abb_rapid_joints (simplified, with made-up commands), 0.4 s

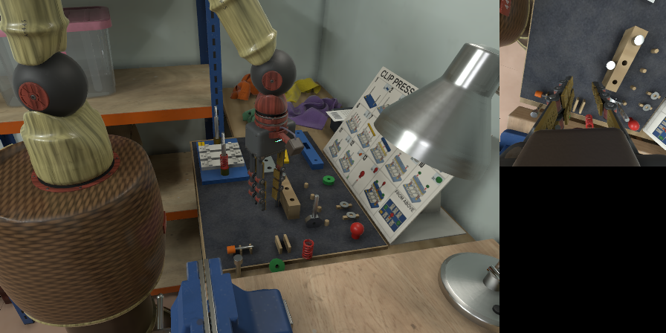R joints 14 2 36 111 2 31 -130, 446 -95 59, -1 2 -100, 91 42 0, 36. Torso joints 249. Camera 309 -720 551, 13 83 -55, 99 -15 0
MoveAbsJ [13.6,2.2,36.3,111.0,1.6,30.9,-129.6], v10, fine, tool0;
g_MoveTo 36.2;
Set_torso [248.9];

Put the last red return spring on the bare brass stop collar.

MoveAbsJ [21.3,10.8,34.3,100.8,-0.1,33.9,-149.0], v300, fine, tool0;
